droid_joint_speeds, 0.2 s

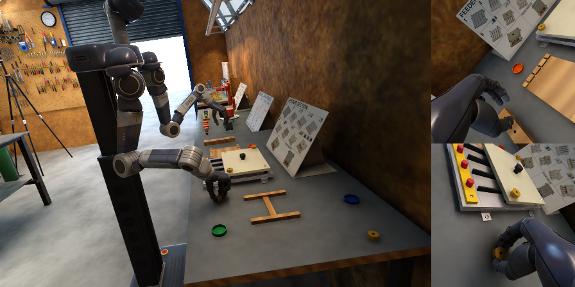R joints -16 -11 49 102 44 -86 -77, 332 -279 21, 0 0 -100, 70 71 0, 18, tips 15 28 124, 23 62 126, 6 60 126, -10 40 59, -21 40 54. L joints 52 13 -12 108 34 -98 -47, 404 348 143, 0 0 -100, -94 34 0, 27, tips 15 -26 124, 24 -68 126, 6 -68 125, -10 -41 66, -21 -39 59. Torso joints 716. Base. Camera 344 -1095 519, 1 94 -33, 99 -5 -14

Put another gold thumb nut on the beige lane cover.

[-0.06, -0.09, -0.15, 0.40, 0.02, -0.20, 0.26, 0.97, 0.000, 0.000, 0.000, 0.000, 0.000, 0.000, 0.000, 0.000, 0.000, 0.000, 0.005, -0.003, -0.001, 0.002, -0.007, 0.00, 0.00, 0.00, 0.00, 0.00, 0.00, 0.00, 0.72, 0.000, 0.000, 0.000, 0.000, 0.000, 0.000, 0.000, 0.000, 0.000, 0.000, 0.000, 0.000, 0.000, 0.000, 0.000, 0.000, 0.000, 0.000, 0.00]
